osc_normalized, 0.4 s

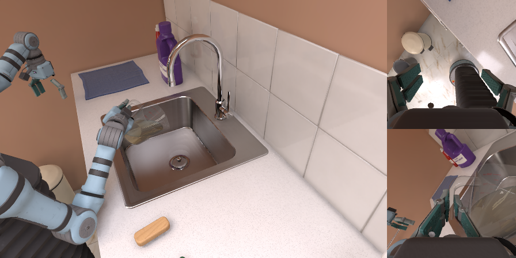R 550 -151 1042, 90 40 -20, 12 -65 -75, 9. L 554 212 1031, 0 0 -100, 0 -100 0, 120. Camera -93 -702 1560, 71 32 -62, 36 -93 -7

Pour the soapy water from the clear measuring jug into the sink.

[0.016, -0.074, 0.005, 0.192, 0.032, -0.001, 0.99, 0.000, 0.000, 0.000, 0.000, 0.000, 0.000, -1.00]
